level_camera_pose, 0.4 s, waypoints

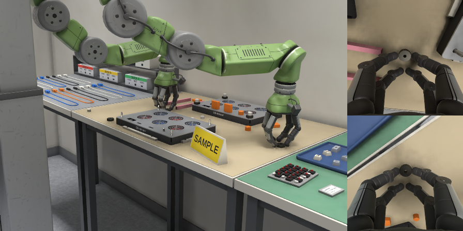R 320 366 1084, -1 100 7, -98 0 -20, 22, tips 19 -18 147, 18 21 147, -18 8 147, -18 -10 147. L -34 366 1491, -6 100 5, -63 0 -78, 25, tips 18 20 147, 18 -22 146, -18 -10 147, -18 8 147. Base. Camera 382, 0 26 97, 100 -1 0
R580591521499600507402500480022t500500500i500500500m500500500r500500500 L491591623494600505437500422025t500500500i500500500m500500500r500500500 B500500500

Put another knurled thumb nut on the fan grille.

R580592521499600507402500480006t500511496i500486495m500485493r500515494 L492592623494600505437501422002t500487496i500517494m500519491r500481491
